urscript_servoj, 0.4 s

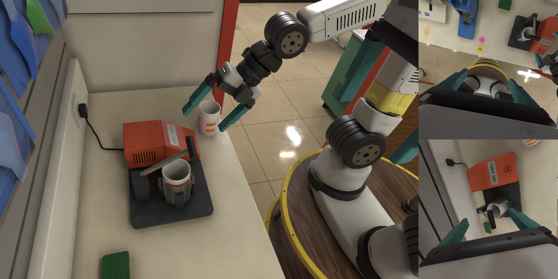R joints 8 -14 0 127 -6 32 83, 508 -238 287, 58 0 -81, -81 0 -58, 110. L joints -26 -2 11 76 -7 112 35, 354 31 511, 0 0 -100, 0 -100 0, 110. Camera 654 228 739, -22 -64 -73, -97 24 9
servoj([0.1311, -0.2520, -0.0004, 2.2080, -0.0998, 0.5500, 1.4567]) # right
rq_move(1) # right
servoj([-0.4515, -0.0424, 0.1955, 1.3199, -0.1285, 1.9583, 0.6036]) # left
rq_move(0) # left

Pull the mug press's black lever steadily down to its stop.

servoj([0.1261, -0.3010, -0.0256, 2.1716, -0.0790, 0.6354, 1.4155]) # right
rq_move(0) # right
servoj([-0.4514, -0.0420, 0.1956, 1.3199, -0.1291, 1.9573, 0.6033]) # left
